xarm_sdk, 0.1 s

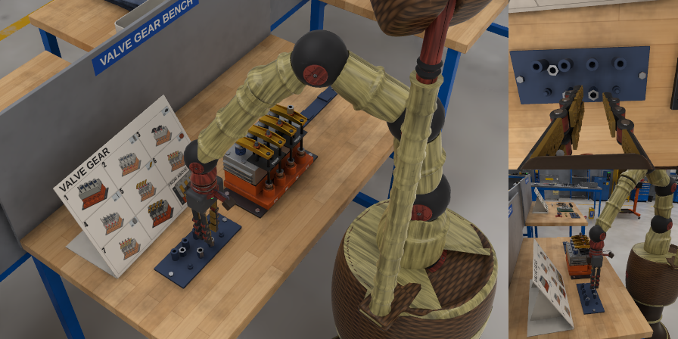R 464 274 75, 1 0 -100, 16 -99 0, 29. Base. Camera -424 941 1451, 50 -47 -72, -70 -71 -2
arm.set_servo_cartesian([464.0, 274.5, 74.7, 179.9, -0.3, 9.4])
arm.set_gripper_position(190)
base.move(0.0, 0.0, 0.0)

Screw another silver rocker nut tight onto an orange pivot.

arm.set_servo_cartesian([462.1, 273.9, 57.9, 179.9, -0.2, 9.2])
base.move(0.2, -0.2, 0.0)
